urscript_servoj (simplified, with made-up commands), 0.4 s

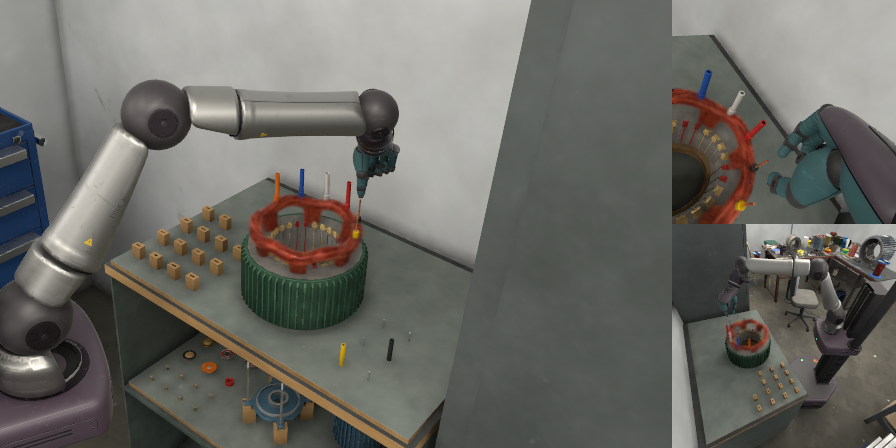R joints -7 37 -15 59 44 66 -65, 679 98 274, -1 4 -100, 64 77 2, 9, tips 15 30 124, 15 64 125, 7 43 72, -10 41 64, -21 39 59. Torso joints 638. Base. Camera 18 -918 951, 43 72 -54, 88 -47 7
servoj([-0.1233, 0.6511, -0.2583, 1.0314, 0.7719, 1.1570, -1.1275])
rq_move(232)
set_thumb([0.015, 0.030, 0.124])
set_index([0.015, 0.064, 0.125])
set_middle([0.007, 0.043, 0.072])
set_ring([-0.010, 0.041, 0.064])
set_little([-0.021, 0.039, 0.059])
set_torso([0.638])
set_base([0.000, 0.000, 0.0000])

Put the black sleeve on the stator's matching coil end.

servoj([0.0638, 0.6754, -0.2696, 1.1547, 0.8424, 1.1715, -1.4053])
set_thumb([0.015, 0.029, 0.124])
set_middle([0.007, 0.044, 0.074])
set_ring([-0.010, 0.041, 0.066])
set_base([0.000, 0.000, 0.0001])
